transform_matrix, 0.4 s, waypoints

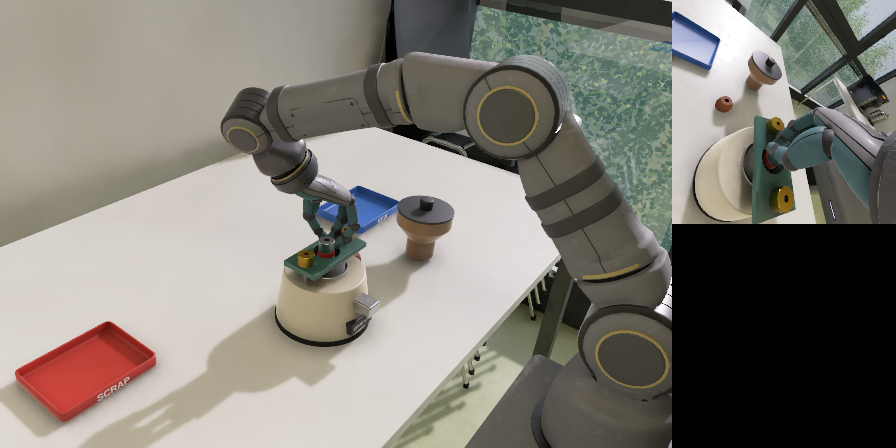R 473 -13 873, 0 -1 -100, -60 -80 1, 0, tips 23 36 101, 20 46 104, 5 52 105. Base. Camera 27 594 1334, 50 -70 -50, -79 -61 6
matrix: 0.798 -0.602 -0.001 0.473 -0.602 -0.798 -0.009 -0.013 0.005 0.007 -1.000 0.873; gripper: 0.000; thumb: 0.023 0.036 0.101; index: 0.020 0.046 0.104; middle: 0.005 0.052 0.105
base: 0.000 0.000 0.000

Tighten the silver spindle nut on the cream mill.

matrix: 1.000 -0.019 -0.001 0.470 -0.019 -1.000 0.003 -0.009 -0.001 -0.003 -1.000 0.878; gripper: 0.034; thumb: 0.010 0.014 0.104; index: 0.021 0.061 0.106; middle: 0.005 0.062 0.105
base: 0.000 0.000 0.001
